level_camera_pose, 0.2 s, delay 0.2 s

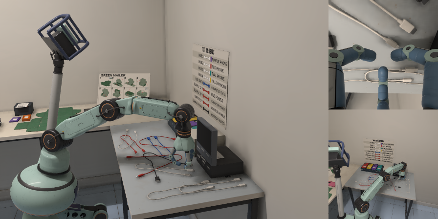R 74 654 1223, -1 100 1, 97 1 -25, 28, tips 0 -22 132, 20 11 132, -19 11 133. Base. Camera 710, -1 30 95, 100 2 0
R519664556499600501597501475028t500500500i500500500m500500500 B500500500

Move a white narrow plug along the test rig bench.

R519664555499600501597501475022t500509504m500500499
